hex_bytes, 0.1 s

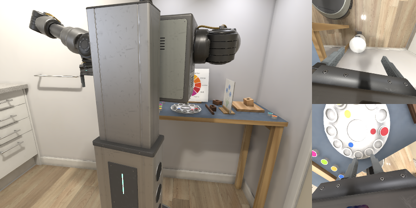R 173 277 994, 0 100 0, 86 0 -51, 38. L -447 196 1095, 0 100 0, -95 0 32, 110. Base. Camera 1170, 0 28 96, 100 0 0

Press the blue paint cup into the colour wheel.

75371F837800800800A7E7FC7FF802800800800000800800800
